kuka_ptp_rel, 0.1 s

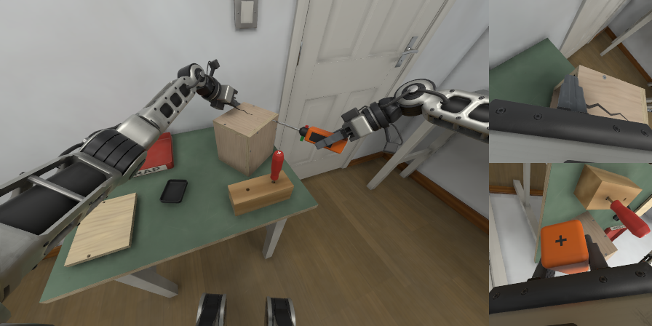R joints 85 58 -89 86 -56 61 147, 518 -210 167, 15 67 -73, -79 52 32, 42. L joints 69 9 -40 45 -116 58 -12, 716 62 180, 54 -54 -64, -55 -81 22, 0. Torso joints 361. Base. Head 3 46. Camera 121 4 476, 70 3 -72, 5 -100 0

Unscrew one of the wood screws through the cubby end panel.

R: PTP_REL {A1 0.01, A2 0.15, A3 -0.15, A4 0.14, A5 -0.14, A6 0.05, A7 0.28}
R: GRIP(31.8)
L: PTP_REL {A1 0.41, A2 -0.17, A3 0.19, A4 -1.24, A5 0.43, A6 -0.10, A7 -0.99}
